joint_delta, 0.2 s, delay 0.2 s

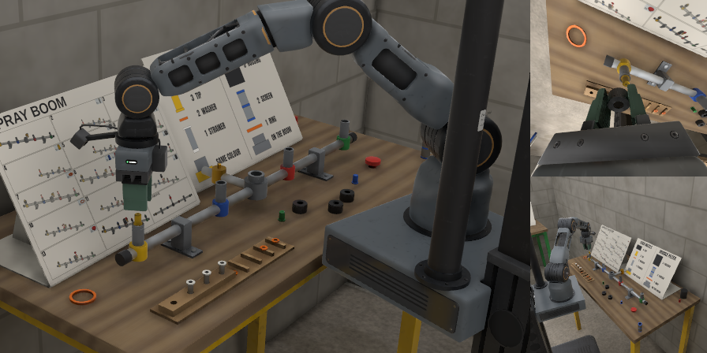R joints -58 43 74 0 63 13, 352 473 151, 0 0 -100, 71 -70 0, 29. Torso joints 531. Base. Camera -771 1222 798, 67 -62 -41, -66 -75 5

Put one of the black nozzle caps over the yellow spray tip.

R513508505497492472472 B500500500
